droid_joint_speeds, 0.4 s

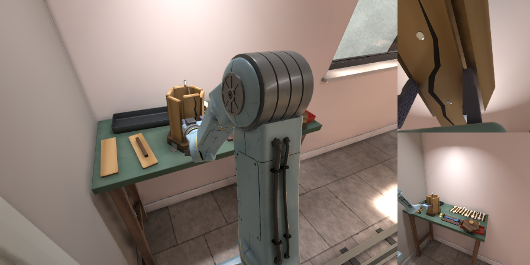R joints 7 17 8 135 18 -63 15, 591 -3 1187, 99 0 -14, 0 100 1, 62. Torso joints 593. Base. Head -21 38. Camera 21 154 1593, 74 -28 -61, -35 -94 0

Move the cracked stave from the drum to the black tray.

[0.00, -0.24, 0.00, 0.11, -0.06, 0.16, -0.03, 0.27, 0.000, 0.000, 0.000, 0.000, 0.00, 0.00]
